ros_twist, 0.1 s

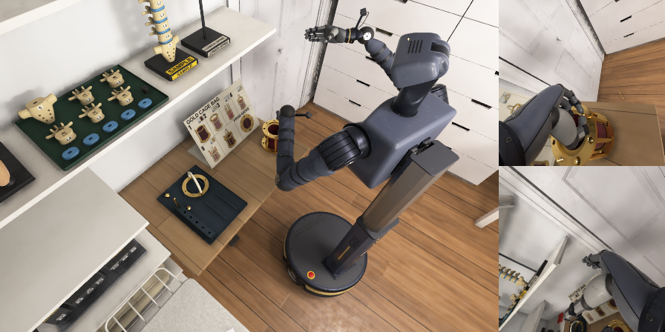R 601 -123 1372, 1 100 -4, 100 -1 -9, 96, tips 15 -12 123, 21 106 124, 4 106 125, -13 107 122, -28 104 102. L 517 50 972, 0 0 -100, -82 57 0, 0, tips 17 -36 106, 19 -56 108, 6 -45 64, -10 -42 57, -22 -41 52. Base. Camera -243 752 2058, 48 -30 -82, -53 -85 0

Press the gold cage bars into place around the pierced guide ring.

right_twist: {linear: {x: 0.000, y: 0.000, z: 0.000}, angular: {x: 0.00, y: 0.00, z: 0.00}}
right_gripper: {position: 0.096}
right_thumb: {thumb_x: 0.000, thumb_y: 0.000, thumb_z: 0.000}
right_index: {index_x: 0.000, index_y: 0.000, index_z: 0.000}
right_middle: {middle_x: 0.000, middle_y: 0.000, middle_z: 0.000}
right_ring: {ring_x: 0.000, ring_y: 0.000, ring_z: 0.000}
right_little: {little_x: 0.000, little_y: 0.000, little_z: 0.000}
left_twist: {linear: {x: 0.000, y: 0.000, z: 0.000}, angular: {x: 0.00, y: 0.00, z: 0.00}}
left_gripper: {position: 0.004}
left_thumb: {thumb_x: 0.000, thumb_y: 0.012, thumb_z: 0.010}
left_index: {index_x: 0.000, index_y: 0.000, index_z: 0.000}
left_middle: {middle_x: 0.000, middle_y: 0.000, middle_z: 0.000}
left_ring: {ring_x: 0.000, ring_y: 0.000, ring_z: 0.000}
left_little: {little_x: 0.000, little_y: 0.000, little_z: 0.000}
cmd_vel: {linear: {x: 0.000, y: 0.000}, angular: {z: 0.00}}
